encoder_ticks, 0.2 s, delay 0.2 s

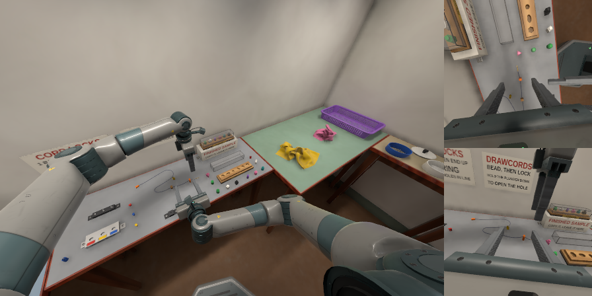R joints 38 16 -89 113 -32 -81 -99, 572 71 112, 92 24 -31, 25 -97 0, 75. L joints 76 14 -83 75 -104 89 -16, 685 40 142, 0 0 -100, -97 -25 0, 75. Torso joints 800. Base. Camera 138 -17 731, 72 -15 -67, -21 -98 0
2481,2235,1036,3335,1679,1123,919,75,2911,2211,1099,2897,861,3059,1864,75,800,0,0,2048

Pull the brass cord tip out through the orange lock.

2478,2236,1035,3354,1676,1107,910,75,2930,2253,1111,2948,883,3085,1870,75,800,0,0,2048
